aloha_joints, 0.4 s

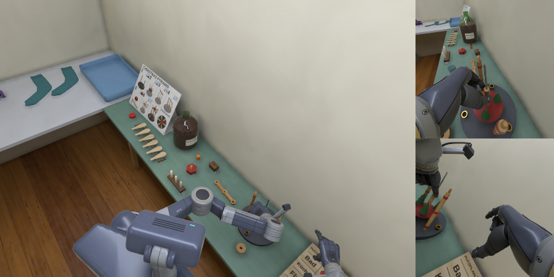R joints 83 59 -65 91 99 -52 -42, 549 -360 203, 50 28 -82, 72 39 57, 61, tips 15 -5 124, 16 98 125, 6 44 75, -10 40 66, -21 39 60. L joints -24 84 -85 49 36 -106 153, 583 -110 151, 53 -13 -84, -26 -97 -1, 3, tips 15 -34 125, 16 -59 126, 7 -45 63, -10 -43 56, -22 -42 51. Torso joints 490. Base. Camera -125 -198 1304, 58 36 -73, 58 -81 6
[-0.422, 1.461, -1.487, 0.856, 0.621, -1.852, 2.663, 0.03, 0.015, -0.034, 0.125, 0.016, -0.059, 0.126, 0.007, -0.045, 0.063, -0.010, -0.043, 0.056, -0.022, -0.042, 0.051, 1.446, 1.021, -1.128, 1.589, 1.731, -0.912, -0.728, 0.63, 0.015, -0.005, 0.124, 0.016, 0.098, 0.125, 0.006, 0.044, 0.075, -0.010, 0.040, 0.066, -0.021, 0.039, 0.060, 0.490, 0.000, 0.000, 0.000]

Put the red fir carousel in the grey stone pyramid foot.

[-0.422, 1.461, -1.487, 0.856, 0.621, -1.852, 2.664, 0.14, 0.015, -0.025, 0.125, 0.015, -0.068, 0.126, 0.007, -0.045, 0.065, -0.010, -0.042, 0.058, -0.022, -0.041, 0.052, 1.446, 1.021, -1.128, 1.589, 1.731, -0.912, -0.728, 0.34, 0.015, 0.015, 0.124, 0.016, 0.078, 0.125, 0.006, 0.043, 0.075, -0.010, 0.040, 0.067, -0.021, 0.039, 0.060, 0.490, 0.000, 0.000, 0.000]
